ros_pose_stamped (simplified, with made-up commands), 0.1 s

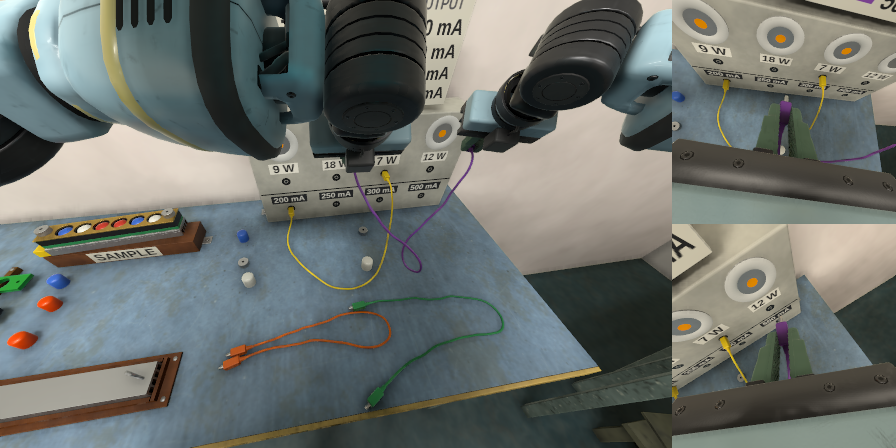R 622 -259 255, 65 -11 -75, -20 -98 -3, 12. L 546 -26 274, 70 0 -71, 3 -100 3, 12. Base. Head 0 46. Camera 212 0 460, 70 0 -72, 0 -100 0
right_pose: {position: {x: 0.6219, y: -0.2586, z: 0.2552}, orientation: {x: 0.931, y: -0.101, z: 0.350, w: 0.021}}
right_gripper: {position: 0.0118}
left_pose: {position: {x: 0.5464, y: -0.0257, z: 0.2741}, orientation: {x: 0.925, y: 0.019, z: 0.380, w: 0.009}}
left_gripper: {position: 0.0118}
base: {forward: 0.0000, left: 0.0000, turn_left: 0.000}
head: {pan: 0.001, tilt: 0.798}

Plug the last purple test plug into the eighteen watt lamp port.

right_pose: {position: {x: 0.6298, y: -0.2661, z: 0.2112}, orientation: {x: 0.934, y: -0.056, z: 0.351, w: -0.034}}
right_gripper: {position: 0.0000}
left_pose: {position: {x: 0.5734, y: -0.0255, z: 0.2621}, orientation: {x: 0.923, y: 0.051, z: 0.379, w: 0.029}}
left_gripper: {position: 0.0000}
base: {forward: 0.0000, left: 0.0003, turn_left: 0.000}
